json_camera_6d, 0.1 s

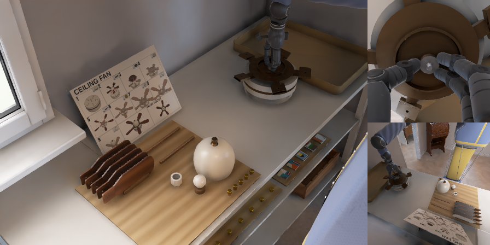R 383 -255 1858, 2 72 69, -8 -69 72, 25, tips 0 -25 177, 15 23 178, -15 21 178. Base. Camera 1996, -3 -75 -66
{"arm": {"position": [0.383, -0.255, 1.858], "rotation": [-0.997, 0.070, -0.043, -0.080, -0.686, 0.723], "gripper": 0.025, "thumb": [0.000, -0.025, 0.177], "index": [0.015, 0.023, 0.178], "middle": [-0.015, 0.021, 0.178]}, "base": [0.000, 0.000, 0.000]}

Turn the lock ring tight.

{"arm": {"position": [0.382, -0.257, 1.858], "rotation": [-0.964, -0.160, 0.215, 0.265, -0.671, 0.692], "gripper": 0.010, "thumb": [0.000, -0.021, 0.176], "index": [0.015, 0.020, 0.177], "middle": [-0.015, 0.018, 0.177]}, "base": [0.000, 0.000, 0.000]}
